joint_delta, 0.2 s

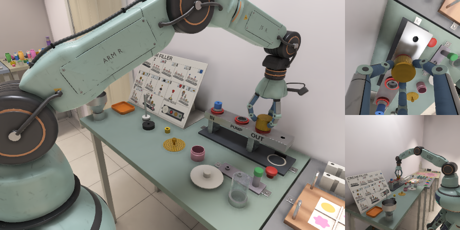R joints 38 52 56 5 67 168, 509 -406 147, 0 -1 -100, -89 46 0, 46, tips 0 -29 146, 28 17 147, -27 16 146. Torso joints 285. Base. Camera -219 -379 519, 81 35 -48, 40 -92 0

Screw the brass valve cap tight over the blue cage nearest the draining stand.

R500501502500497411506t500496500i504502500m496502500 B500500500
